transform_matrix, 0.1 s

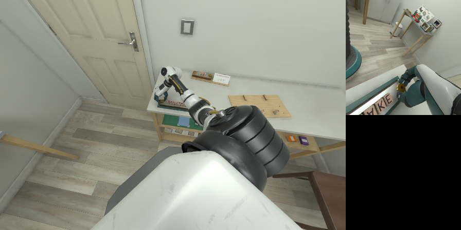R 485 -353 43, -1 -1 -100, 39 92 -1, 20, tips 15 29 124, 24 65 125, 6 65 125, -10 40 62, -21 39 55. Base. Head -43 58. Camera 44 -51 708, 38 -35 -85, -68 -73 0
matrix: -0.920 0.392 -0.005 0.485 0.392 0.920 -0.010 -0.353 0.001 -0.012 -1.000 0.043; gripper: 0.020; thumb: 0.015 0.029 0.124; index: 0.024 0.065 0.125; middle: 0.006 0.065 0.125; ring: -0.010 0.040 0.062; little: -0.021 0.039 0.055
base: 0.000 0.000 0.000
head: -0.746 1.018

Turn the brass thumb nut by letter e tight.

matrix: -0.630 0.777 -0.002 0.485 0.777 0.630 -0.001 -0.353 0.000 -0.003 -1.000 0.043; gripper: 0.005; thumb: 0.017 0.043 0.120; index: 0.022 0.057 0.123; middle: 0.005 0.059 0.122; ring: -0.010 0.040 0.059; little: -0.020 0.040 0.054
